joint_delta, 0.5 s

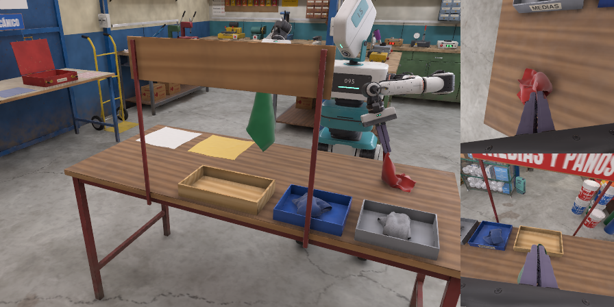R joints 114 56 -67 103 76 -95 44, 550 -300 1243, 77 -2 -64, -2 -100 1, 3. L joints 106 31 -101 99 87 -103 81, 490 222 948, 12 38 -92, 30 -89 -33, 3. Torso joints 312. Base. Camera 2034 208 1523, -84 -38 -39, -42 91 0

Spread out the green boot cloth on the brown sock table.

R500500500499500500500502 L445374475351506516498502 B500500500
